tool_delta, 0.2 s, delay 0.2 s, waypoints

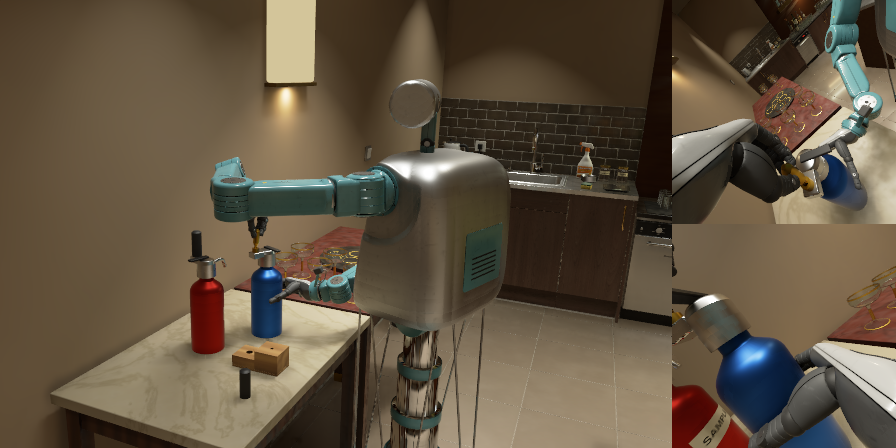R -188 684 1733, -89 24 -39, -40 0 92, 90, tips 17 -6 125, 21 100 126, 4 98 125. L -219 477 1701, 1 100 2, -39 2 -92, 10, tips 16 -34 124, 24 -59 125, 6 -58 125. Base. Camera 1668, 1 25 97, 100 -3 0

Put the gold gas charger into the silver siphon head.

R496501499500500499486t498539501i499476503m500483499 L497501510500500500490t501480493i498510497m499511495 B500499500
